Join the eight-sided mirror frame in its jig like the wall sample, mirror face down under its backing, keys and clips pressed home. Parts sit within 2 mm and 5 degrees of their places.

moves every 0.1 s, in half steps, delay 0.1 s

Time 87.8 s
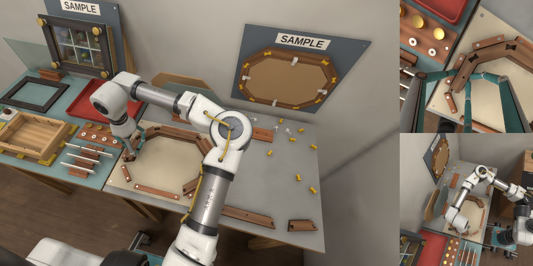C557 R440678345499600500596501473031t500467699i513511697m490511697e523603314

Rt500498500m487504502
R497496497t500503500i505502501
R498486499500500497500t500504501
R504474498500502497500t500504500m499500500
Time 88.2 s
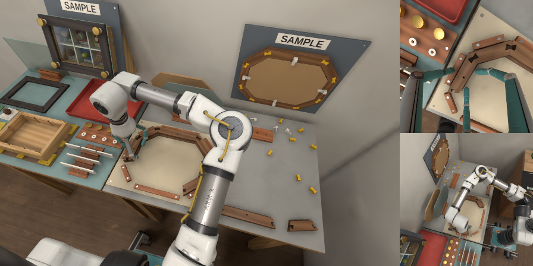C557 R439678345499600500596501473060t500460699i529518699m470518699e523603314

R522456490501506498500t500503500
R546450476501512498500
R582458457500520500500
R610474444500526500500
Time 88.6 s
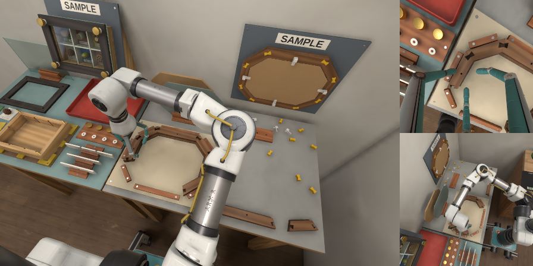C557 R443673344500600500596500471058t500464699i530518699m470518699e526601312

R634488433500532500500e627502422
R646496427498536499500e637506404
R653498423498538499500e636510390
R654498421498538499500e632520379
